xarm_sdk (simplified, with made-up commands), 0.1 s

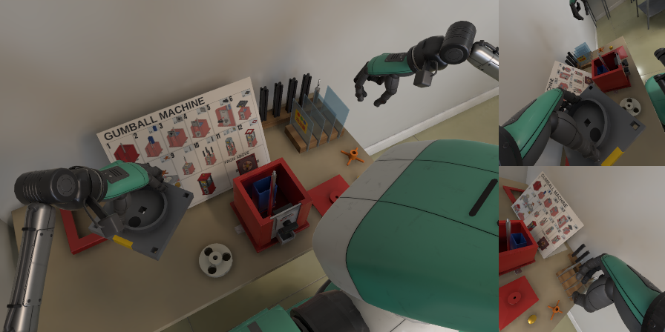R 432 -303 318, 1 1 -100, 91 42 1, 23, tips 15 28 124, 24 66 126, 6 65 125, -10 40 66, -21 39 60. L 442 272 301, 0 1 -100, -39 92 1, 96, tips 15 13 123, 20 -103 125, 4 -99 125, -13 -94 121, -28 -95 107. Base. Camera 58 255 925, 48 -29 -83, -50 -86 1
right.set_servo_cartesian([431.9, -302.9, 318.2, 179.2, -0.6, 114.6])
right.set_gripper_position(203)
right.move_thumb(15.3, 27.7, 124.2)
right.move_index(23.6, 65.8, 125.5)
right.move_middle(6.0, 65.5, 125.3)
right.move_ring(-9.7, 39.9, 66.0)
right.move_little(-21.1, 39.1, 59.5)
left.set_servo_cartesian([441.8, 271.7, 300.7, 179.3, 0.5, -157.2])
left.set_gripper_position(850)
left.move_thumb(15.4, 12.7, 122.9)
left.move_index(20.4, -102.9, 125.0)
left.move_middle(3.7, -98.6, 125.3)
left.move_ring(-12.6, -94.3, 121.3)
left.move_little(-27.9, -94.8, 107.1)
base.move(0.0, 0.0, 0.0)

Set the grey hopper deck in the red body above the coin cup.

right.set_servo_cartesian([431.6, -303.2, 318.5, 179.2, -0.6, 114.6])
right.set_gripper_position(205)
right.move_thumb(15.5, 27.6, 124.4)
right.move_middle(6.2, 64.8, 125.3)
right.move_ring(-9.7, 40.0, 65.5)
right.move_little(-20.9, 39.0, 59.6)
left.set_servo_cartesian([435.3, 208.7, 302.8, 179.9, 0.3, -146.6])
left.set_gripper_position(738)
left.move_thumb(17.3, -23.5, 127.8)
left.move_index(19.5, -85.8, 128.1)
left.move_middle(4.1, -89.4, 125.1)
left.move_ring(-12.6, -94.7, 121.3)
left.move_little(-27.6, -94.9, 107.2)
